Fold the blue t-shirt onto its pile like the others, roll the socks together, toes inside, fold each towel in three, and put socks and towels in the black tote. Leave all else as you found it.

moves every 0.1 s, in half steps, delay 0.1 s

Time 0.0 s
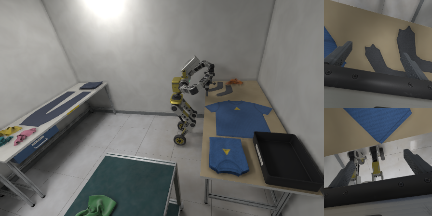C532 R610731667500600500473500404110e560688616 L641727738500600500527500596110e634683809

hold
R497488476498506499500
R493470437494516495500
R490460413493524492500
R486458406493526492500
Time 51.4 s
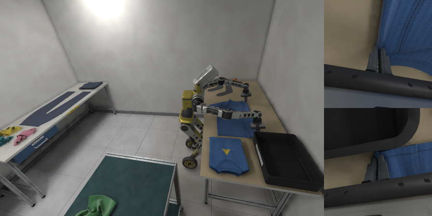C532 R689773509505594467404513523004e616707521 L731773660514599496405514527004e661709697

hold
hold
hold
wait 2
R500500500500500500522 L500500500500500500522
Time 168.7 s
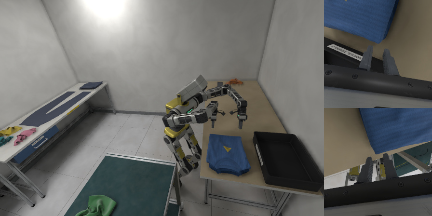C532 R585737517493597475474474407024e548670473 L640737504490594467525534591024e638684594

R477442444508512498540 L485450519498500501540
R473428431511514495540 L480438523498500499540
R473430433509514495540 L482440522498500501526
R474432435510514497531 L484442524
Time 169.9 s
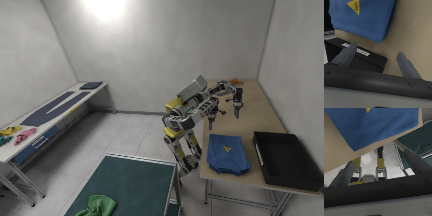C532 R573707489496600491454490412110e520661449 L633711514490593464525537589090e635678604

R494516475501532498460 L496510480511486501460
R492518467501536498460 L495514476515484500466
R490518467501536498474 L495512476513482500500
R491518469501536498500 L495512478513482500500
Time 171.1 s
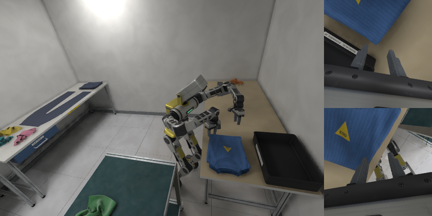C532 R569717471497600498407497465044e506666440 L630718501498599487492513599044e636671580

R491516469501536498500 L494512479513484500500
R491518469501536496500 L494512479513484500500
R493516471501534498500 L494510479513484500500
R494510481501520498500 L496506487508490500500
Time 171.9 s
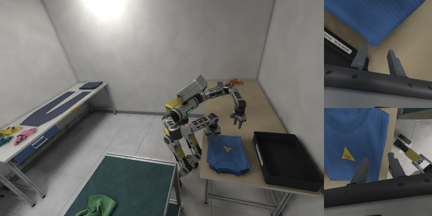C532 R566722462500600500400500500044e498669437 L628722495500600500475500597044e633669567

hold
R500504500 L500504500
R500516500e499510502 L500516500e496510501
R500534500e499528502 L500534500e496528501
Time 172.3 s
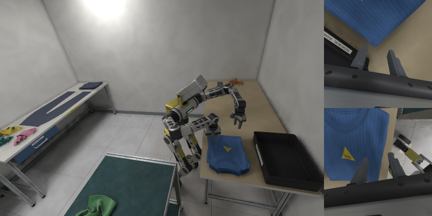C532 R566723462500600500400500500044e498669437 L628723495500600500475500597044e633669567

R500548500e500544500 L500546500e500544500
R500552500e501548498 L500554500e502548501
R500548500e502544499 L500550500e502544501
R500540500e500540500 L500540500e500540500
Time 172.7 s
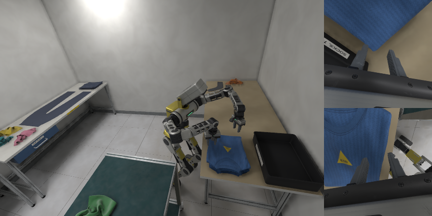C532 R566733462500600500400500500044e498677437 L628733495500600500475500597044e633677567

R500538500e500538500 L500538500e500538500
R500532500e501536502 L500532500e498536501
R500518500e501526502 L500518500e498526501
hold
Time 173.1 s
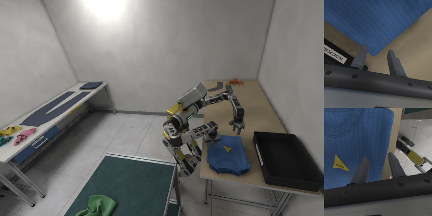C532 R566741462500600500400500500044e498686437 L628741495500600500475500597044e633685567

hold
R500502500
hold
hold
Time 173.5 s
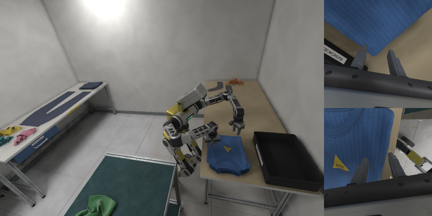C532 R566741462500600500400500500044e498687437 L628740495500600500475500597044e633687567

R500500500 B494500500
B480500500
B465500500
B455500500
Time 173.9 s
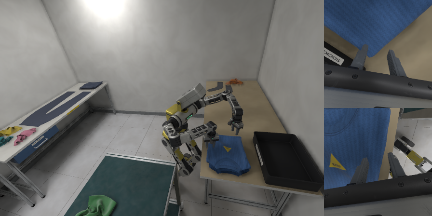C532 R563741465500600501400500500044e496687440 L625741498500600500475499597044e630687569

B455500500
B464500500
L501502498 B480500500
B495500501
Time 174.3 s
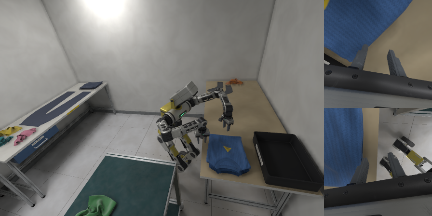C532 R550740478500600500400500500044e483687453 L612740511500600500475500597044e618687582

B502500505
B503500511
B501500517
B500500522
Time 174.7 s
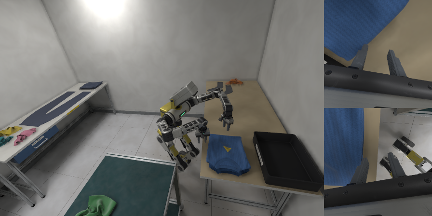C532 R552741479500600500400500498044e484687453 L613741513500600500473500596044e617687585

L501500502 B499500527
B499500532
R501500502 B500500537
B500500542
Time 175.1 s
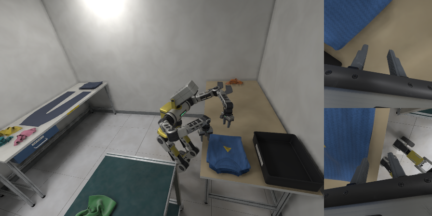C532 R560741484500600500401500489044e493687452 L618740524500600500465500593044e615687594

B500500547
L501500502 B500500551
B500500555
R502500499 L500500500500498500500 B500500559
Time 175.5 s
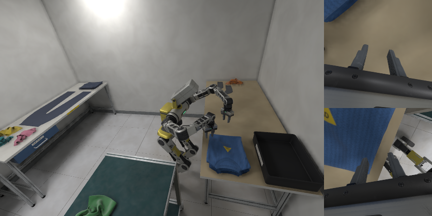C532 R572741493500600500403500475044e510687452 L623740541500600500451500587044e611687609

L500500500 B500500564
B500500568
B500500571
B500500573
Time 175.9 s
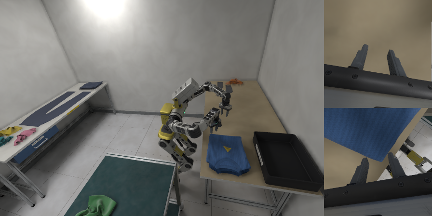C532 R586741508500600500410500457044e532687456 L627741565500600500435500576044e601687630

B500500576
B500500579
R501500502 B500500581
L499500502 B500500582
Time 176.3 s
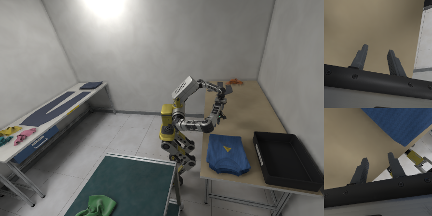C532 R598741530500600500422500437044e557687466 L625741594500600500419500559044e585687651

B500500584
L500500500 B500500586
B500500587
B500500587
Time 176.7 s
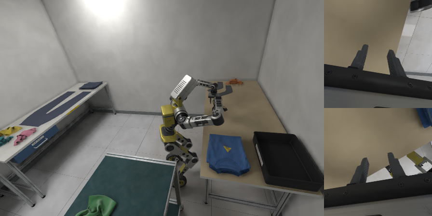C532 R605741556500600500441500419044e582687484 L614741625500600500407500536044e562687669

B500500587
B500500586
B500500586
B500500585
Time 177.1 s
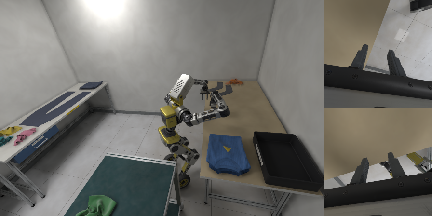C532 R605741583500600500464500407044e601687507 L596741652500600500401500511044e534687682

B500500584
B500500582
B500500581
B500500579
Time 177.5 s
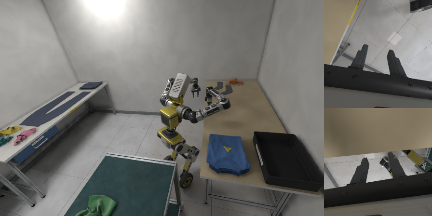C532 R598741608500600500488500401044e614687535 L572741673500600500401500486044e505687686

B500500576
B500500573
R499500498 B500500570
B500500566
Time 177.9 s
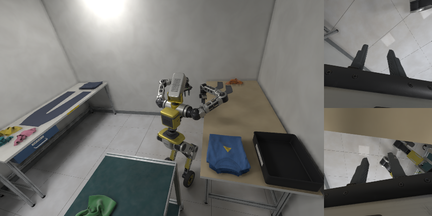C532 R587741629500600500511500401044e619687561 L547741687500600500407500464044e478687684

B500500563
B500500559
B500500555
B500500550
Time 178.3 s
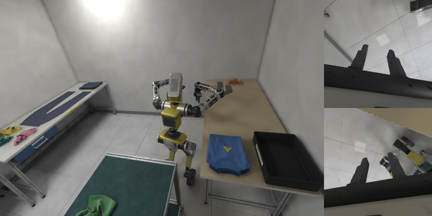C532 R575741644500600500529500404044e618687584 L525741693500600500415500447044e457687678

R502500499 L502500499 B500500546
B500500541
B500500536
B500500531
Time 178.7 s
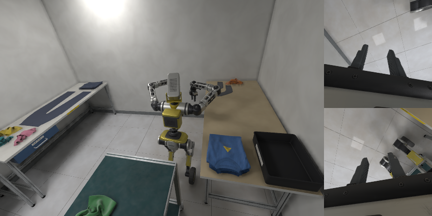C532 R564741653500600500541500409044e615687600 L508741695500600500423500436044e442687670

B500500526
B500500521
L502500499 B500500515
R502500499 L502500499500502500500 B500500510
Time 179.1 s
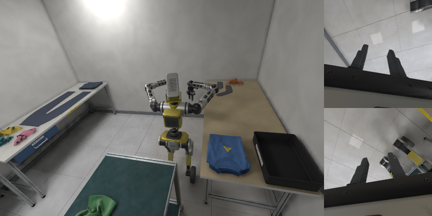C532 R558741657500600500548500412044e613687609 L499741696500600500428500431044e434687665

hold
B503500501
B509500500
B516500500
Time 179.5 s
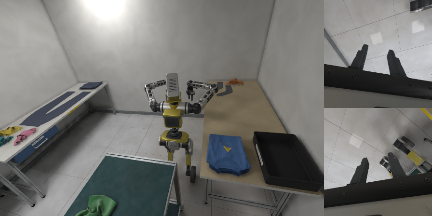C532 R557741659500600500549500413044e612687611 L498740696500600500428500430044e433687664

B523500500
B530500500
B537500500
B543500500
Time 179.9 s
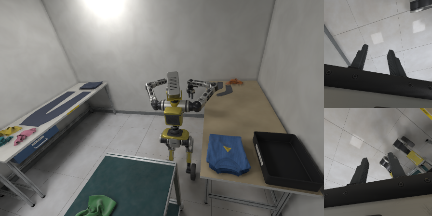C532 R560741669500600500549500413044e615687620 L501740706500600500428500430044e435687673

B548500500
B553500500
B558500500
B562500500
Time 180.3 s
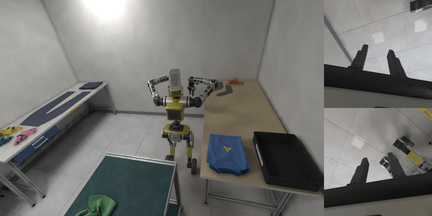C532 R566741690500600500549500413044e620687640 L507740727500600500428500430044e441687693

B566500500
B569500499
B571500499
B572500500
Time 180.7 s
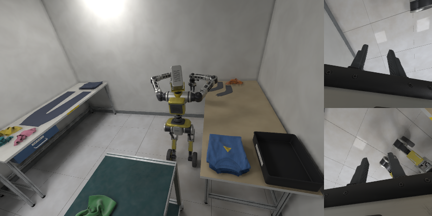C532 R574741718500600500549500413044e628687667 L515741755500600500428500431044e449687720

B572500500
B572500500
B572500500
B570500500
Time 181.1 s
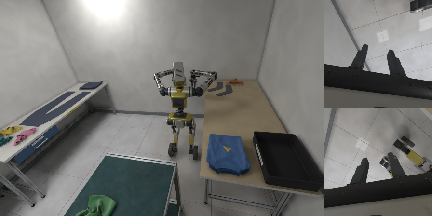C532 R583741748500600500549500413044e636687697 L523741785500600500428500430044e457687750

B568500500
R499500498 B565500500
B561500500
B557500499
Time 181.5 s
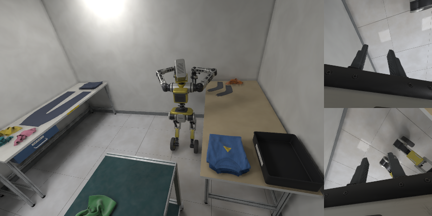C532 R591741776500600500549500413044e645687725 L531741813500600500428500431044e465687779

B553500499
B547500500
B541500500
B535500500
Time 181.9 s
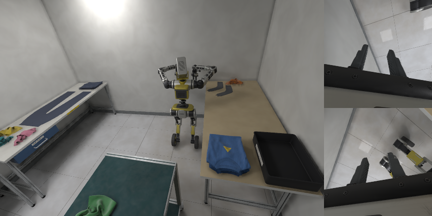C532 R597741797500600500549500413044e651687747 L538741835500600500428500431044e472687801

B529500500
B522500500
B514500500
B507500500
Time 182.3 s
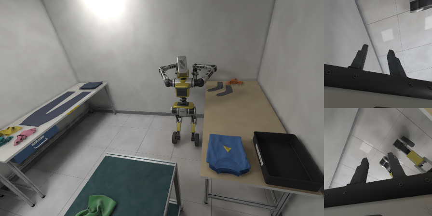C532 R600741808500600500549500413044e654687760 L541741846500600500428500431044e475687814

B502500498
B501500492
B502500485
B504500477
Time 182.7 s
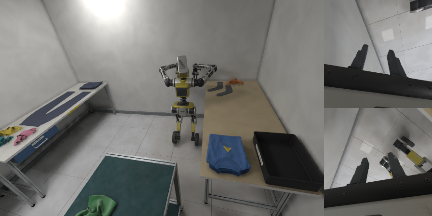C532 R602741808500600500547500412044e655687761 L543741847500600500427500432044e477687816

L502500501 B506500469
R502500499 B507500462
B508500455
B509500448
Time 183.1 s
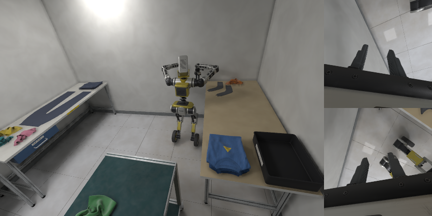C532 R611741804500600500539500408044e659687753 L556741849500600500421500439044e486687824

L502500499 B510499442
B511499437
B512499433
B512499428
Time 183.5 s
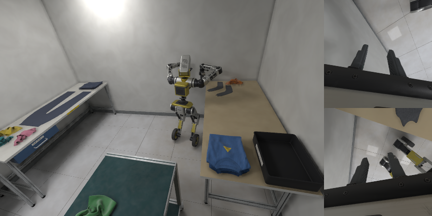C532 R626741795500600500522500402044e664687736 L581741848500600500411500454044e506687836

B513499424
R501500498 B513499421
B514499419
B514499417
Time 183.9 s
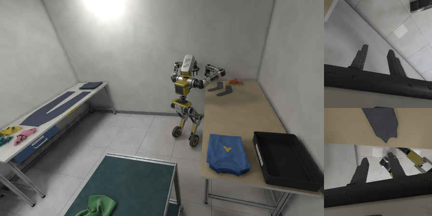C532 R643741779500600500499500400044e667687714 L611741842500600500403500476044e535687846

B514499416
R500500500500502500500 B514499416
B514499416
B514499418
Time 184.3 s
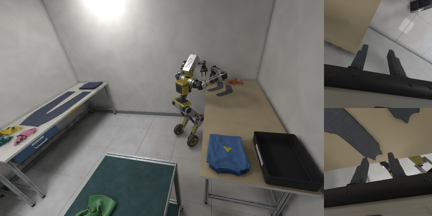C532 R657741758500600500473500404044e664687689 L642741827500600500400500501044e569687850

B514499420
B513499423
B512499426
B512499430
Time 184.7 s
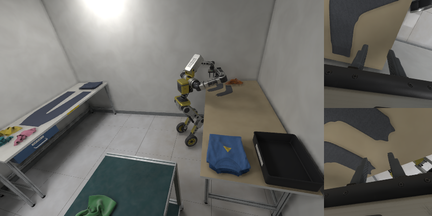C532 R665741736500600500451500413044e655687667 L666741806500600500403500525044e602687846

B511499435
B510500440
B509500446
B508500452
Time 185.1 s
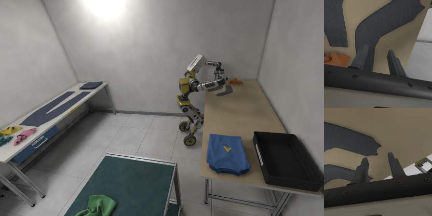C532 R667741716500600500435500424044e644687650 L682741785500600500410500543044e628687836

R501500502 B507500459
B506500466
L499500502 B504500474
B503499481
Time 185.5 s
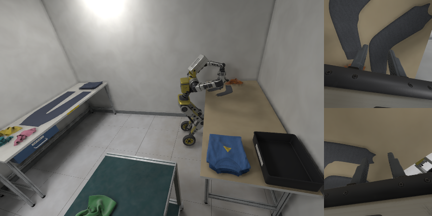C532 R667741705500600500427500432044e635687641 L690741771500600500415500553044e643687828

R501500502500498500500 B502500489
R501500502
L501500502
hold
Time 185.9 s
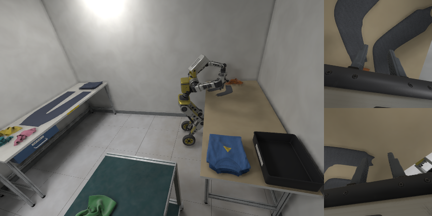C532 R667741703500600500425500434044e632687639 L691741768500600500417500555044e647687825

hold
hold
R497510530500486500500 L505510522500496500500
R492520561500470500500 L510520541500492500500
R490526576500464500500 L514526552500492500500
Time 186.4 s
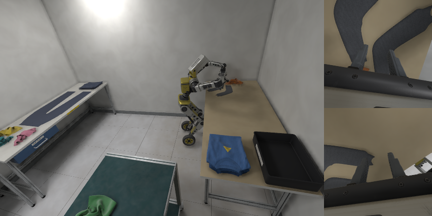C532 R666741705500600501428500431044e634687640 L691741770500600500416500555044e646687826

R491524574500464500500 L511526551500492500500
R491524574500464500500 L511524549500490500500
R491524574502466499500 L511526549500490500500
R491524574502466499500e527506561 L513526548500492500500
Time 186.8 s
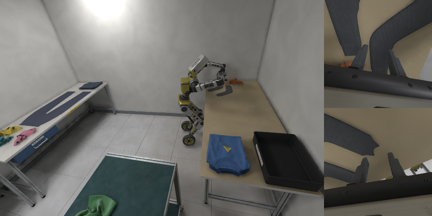C532 R664747721500600500449500414044e642689653 L694747781500600500413500549044e644691833

R491524572500464500500e524506564 L513524548500492500500
R491524574500464500500e522510566 L513524550500492500500
R491524574500466500500 L511524549500492500500
R491524574502466499500 L511524549502492499500
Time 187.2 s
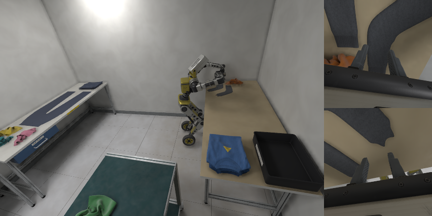C532 R662752737499600500473500404044e647691667 L696752792500600500410500543044e641695838

R491526572502464499500 L511524549502490499500
R491524572500464500500 L513524548500490500500
R491524574500466500500 L513524550500492500500
R491524574501466498500 L513524550500492500500e488506514
